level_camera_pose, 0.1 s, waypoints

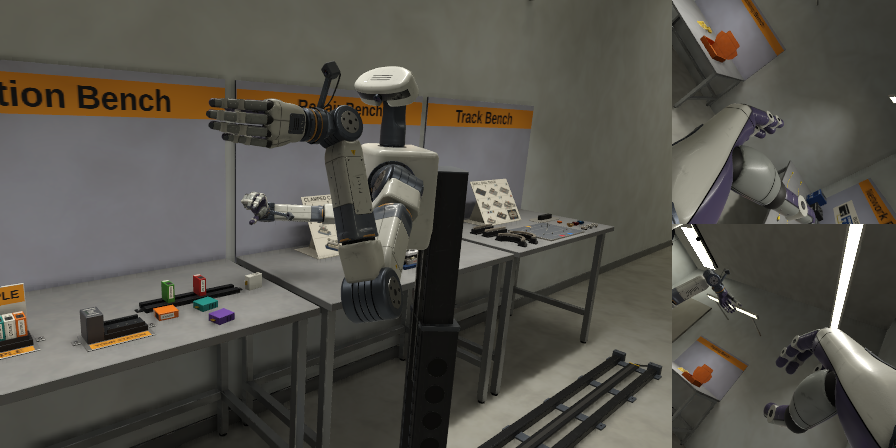R -265 342 1620, -19 31 -93, 5 -94 -33, 45, tips 15 17 125, 24 77 125, 6 76 125, -10 40 66, -21 39 60. L -185 -1 838, -100 -7 -2, -2 -1 100, 96, tips 15 12 123, 21 -106 124, 4 -106 125, -13 -107 122, -28 -104 102. Camera 654, 1 22 98, 100 -4 0
R434585655481531407505406467045t500500500i500500500m500500500r500500500l500500500 L454500460400493498498499600096t500500500i500500500m500500500r500500500l500500500

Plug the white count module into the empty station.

R435596664475539411526415455044m500501500r500500499 L454500460400493497497499600096
